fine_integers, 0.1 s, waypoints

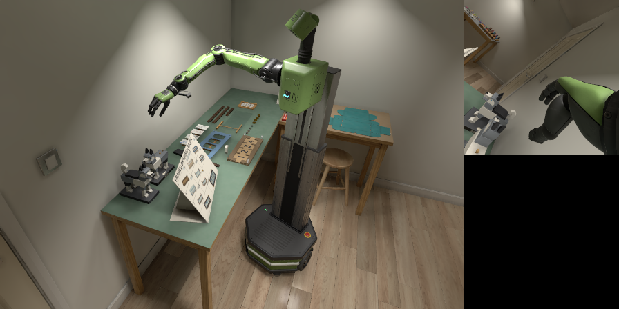R 560 -538 394, 51 -17 -84, 85 26 46, 64, tips 15 7 124, 24 86 125, 6 86 125, -10 40 66. Base. Camera 1303 658 1072, -62 -54 -57, -67 74 2
55979,-53760,39367,16205,20269,2629,6387,1484,715,12439,2379,8598,12539,627,8606,12507,-1001,4015,6639,0,0,0

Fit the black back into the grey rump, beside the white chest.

55660,-52795,39062,15942,21440,2545,6407,1501,680,12437,2379,8572,12539,630,8576,12507,-990,4017,6661,-3,0,-2
